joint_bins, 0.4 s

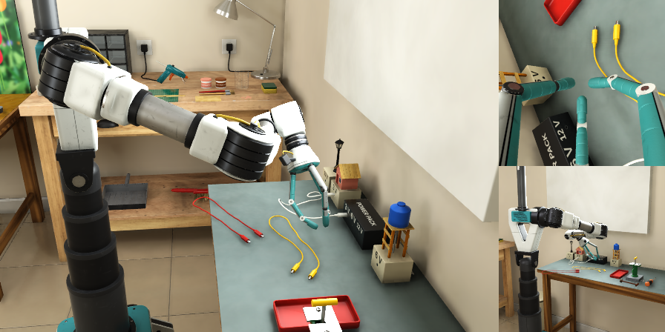R joints 70 35 -92 102 49 -115 -33, 582 -289 86, 10 -64 -76, -11 76 -65, 22, tips 0 -18 199, 15 9 199, -15 9 200. Torso joints 387. Camera 106 -1204 703, 27 87 -41, 96 -29 1

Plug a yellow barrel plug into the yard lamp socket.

153 143 112 120 179 149 167 32 128 128 128 128 128 128 128 128 128 128
